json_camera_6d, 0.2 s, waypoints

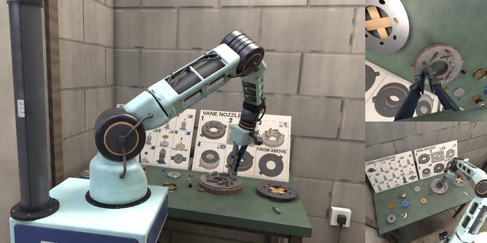R 203 187 1151, -21 91 36, -76 8 -64, 11. Base. Camera 452, 4 -98 -17
{"arm": {"position": [0.203, 0.187, 1.151], "rotation": [0.616, 0.407, -0.674, -0.760, 0.083, -0.645], "gripper": 0.011}, "base": [0.000, 0.000, 0.000]}

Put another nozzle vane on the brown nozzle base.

{"arm": {"position": [0.204, 0.189, 1.152], "rotation": [0.616, 0.405, -0.676, -0.763, 0.090, -0.641], "gripper": 0.007}, "base": [0.000, 0.000, 0.000]}
